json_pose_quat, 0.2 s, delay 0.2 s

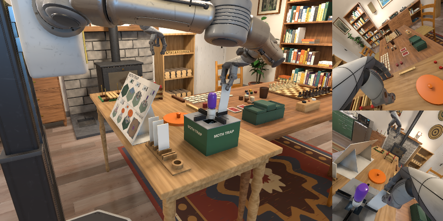R 683 -139 259, -14 9 -99, 3 100 9, 2, tips 17 40 134, 25 57 136, 7 58 135, -11 44 67. L 555 298 382, 0 0 -100, -97 -26 0, 47, tips 13 -19 134, 25 -82 135, 6 -82 135, -11 -44 71. Base. Camera 53 -857 487, 40 85 -34, 90 -43 -2
{"right": {"position": [0.683, -0.139, 0.259], "rotation": [0.068, -0.013, -0.997, -0.044], "gripper": 0.002, "thumb": [0.017, 0.040, 0.134], "index": [0.025, 0.057, 0.136], "middle": [0.007, 0.058, 0.135], "ring": [-0.011, 0.044, 0.067]}, "left": {"position": [0.555, 0.298, 0.382], "rotation": [0.001, -0.792, 0.610, -0.002], "gripper": 0.047, "thumb": [0.013, -0.019, 0.134], "index": [0.025, -0.082, 0.135], "middle": [0.006, -0.082, 0.135], "ring": [-0.011, -0.044, 0.071]}, "base": [0.000, 0.000, 0.000]}

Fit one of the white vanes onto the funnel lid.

{"right": {"position": [0.675, -0.139, 0.253], "rotation": [0.032, -0.013, -0.998, -0.046], "gripper": 0.000, "thumb": [0.017, 0.044, 0.133], "index": [0.026, 0.055, 0.136]}, "left": {"index": [0.026, -0.083, 0.135], "middle": [0.007, -0.083, 0.135]}}
